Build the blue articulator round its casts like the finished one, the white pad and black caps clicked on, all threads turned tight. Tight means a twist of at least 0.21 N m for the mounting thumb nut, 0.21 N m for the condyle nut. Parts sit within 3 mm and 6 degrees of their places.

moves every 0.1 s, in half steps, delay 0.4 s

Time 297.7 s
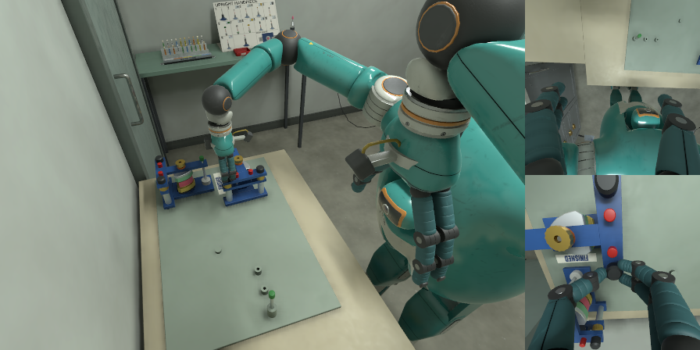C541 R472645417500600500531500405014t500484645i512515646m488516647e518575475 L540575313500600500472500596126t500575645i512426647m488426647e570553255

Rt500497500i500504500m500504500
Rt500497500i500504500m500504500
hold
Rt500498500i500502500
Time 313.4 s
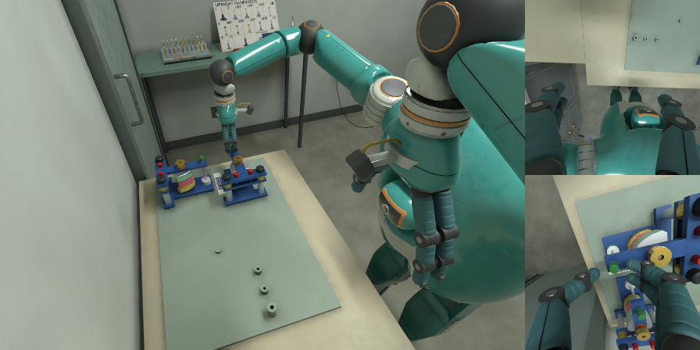C541 R473643452501600498515497401038t500473645i512527646m488528646e536573490 L540575313500600500472500596126t500575645i512426647m488426647e570553255

R500456493
R499442481501500502500
R497432468
R496428461503500500500e482482481
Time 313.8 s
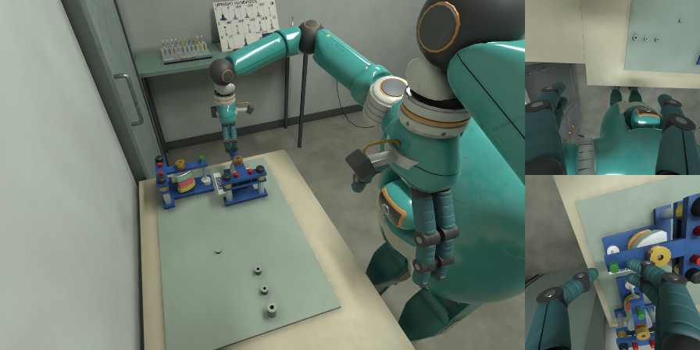C541 R473642452501600498515497401039t500471645i512527646m488528646e536573490 L540575313500600500472500596126t500575645i512426647m488426647e570553255

R495434462503500500500
R495448469
R498470480503500500500
hold
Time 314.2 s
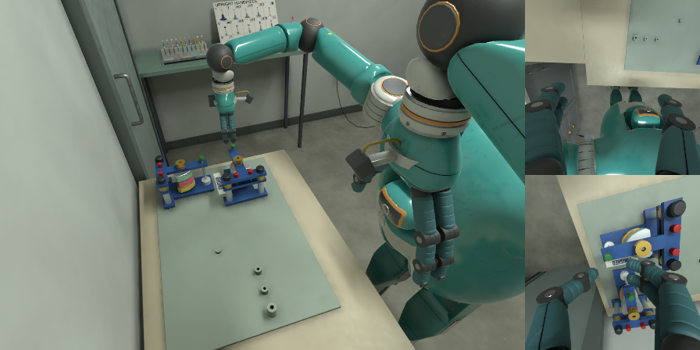C541 R472630448500600498515498401039t500471645i512527646m488528646e536571489 L540575313500600500472500596126t500575645i512426647m488426647e570553255

R499496498500500500500
R500500500
hold
hold
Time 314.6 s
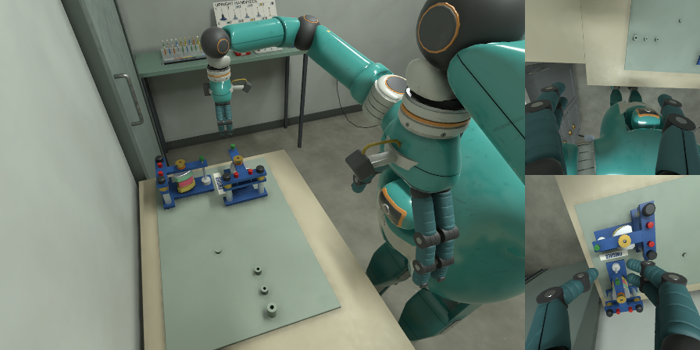C541 R471619442500600500515500401039t500471645i512527646m488528646e532569485 L540575313500600500472500596126t500575645i512426647m488426647e570553255

hold
hold
hold
hold
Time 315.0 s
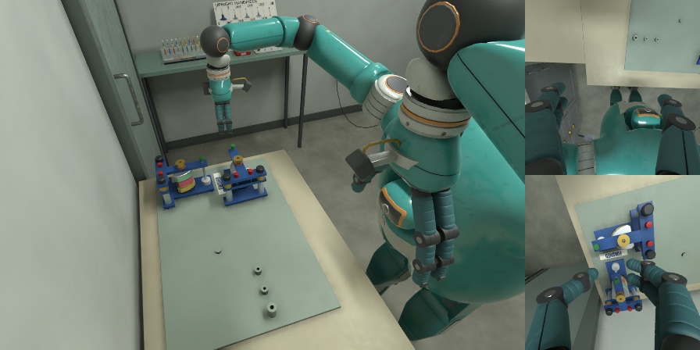C541 R471619441500600500515500401039t500471645i512527646m488528646e532568485 L540575313500600500472500596126t500575645i512426647m488426647e570553255

hold
hold
hold
hold
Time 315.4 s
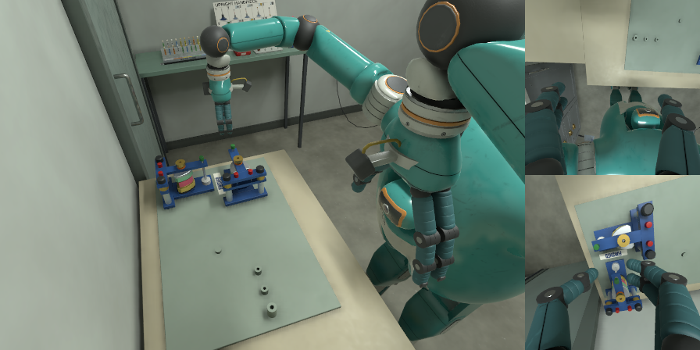C541 R471619441500600500515500401039t500471645i512527646m488528646e532568485 L540575313500600500472500596126t500575645i512426647m488426647e570553255

hold
hold
hold
hold
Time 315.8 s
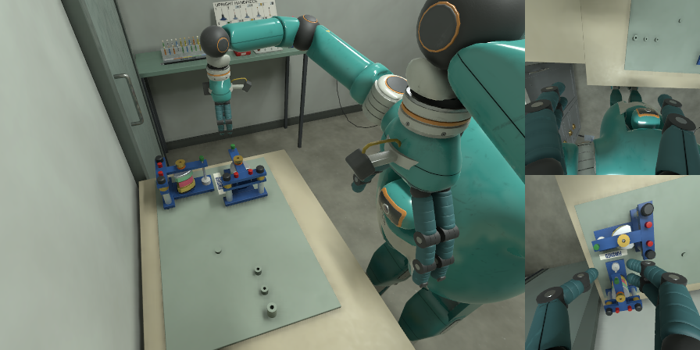C541 R471619441500600500515500401039t500471645i512527646m488528646e532568485 L540575313500600500472500596126t500575645i512426647m488426647e570553255

done
